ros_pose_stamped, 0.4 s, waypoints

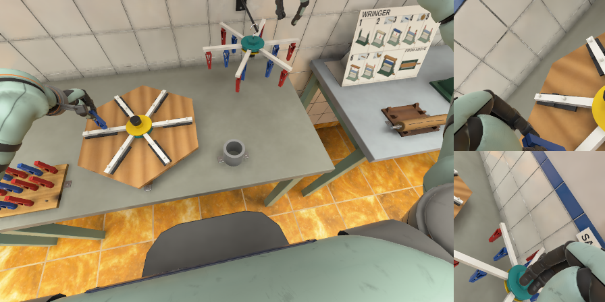R 581 -266 351, 0 0 -100, 82 57 0, 26, tips 13 20 105, 18 59 105, 3 59 105. L 518 296 169, 2 1 -100, -100 0 -2, 0, tips 13 -31 104, 14 -50 105, 5 -38 53. Base. Camera 108 -14 588, 46 -10 -88, -19 -98 2
right_pose: {position: {x: 0.5813, y: -0.2657, z: 0.3514}, orientation: {x: 0.465, y: 0.885, z: 0.000, w: 0.001}}
right_gripper: {position: 0.0261}
right_thumb: {thumb_x: 0.0127, thumb_y: 0.0200, thumb_z: 0.1047}
right_index: {index_x: 0.0177, index_y: 0.0587, index_z: 0.1050}
right_middle: {middle_x: 0.0031, middle_y: 0.0587, middle_z: 0.1055}
left_pose: {position: {x: 0.5175, y: 0.2960, z: 0.1686}, orientation: {x: -0.708, y: 0.706, z: -0.006, w: 0.010}}
left_gripper: {position: 0.0003}
left_thumb: {thumb_x: 0.0127, thumb_y: -0.0311, thumb_z: 0.1040}
left_index: {index_x: 0.0137, index_y: -0.0503, index_z: 0.1050}
left_middle: {middle_x: 0.0051, middle_y: -0.0378, middle_z: 0.0527}
base: {forward: 0.0000, left: 0.0000, turn_left: 0.000}

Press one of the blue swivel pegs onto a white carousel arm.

right_pose: {position: {x: 0.5804, y: -0.2654, z: 0.3519}, orientation: {x: 0.465, y: 0.885, z: 0.000, w: 0.001}}
right_gripper: {position: 0.0259}
right_thumb: {thumb_x: 0.0129, thumb_y: 0.0204, thumb_z: 0.1047}
right_index: {index_x: 0.0177, index_y: 0.0588, index_z: 0.1050}
right_middle: {middle_x: 0.0032, middle_y: 0.0588, middle_z: 0.1055}
left_pose: {position: {x: 0.5208, y: 0.2911, z: 0.1674}, orientation: {x: -0.707, y: 0.707, z: -0.010, w: 0.010}}
left_gripper: {position: 0.0000}
left_thumb: {thumb_x: 0.0145, thumb_y: -0.0441, thumb_z: 0.0991}
left_index: {index_x: 0.0159, index_y: -0.0373, index_z: 0.1005}
left_middle: {middle_x: 0.0050, middle_y: -0.0373, middle_z: 0.0534}
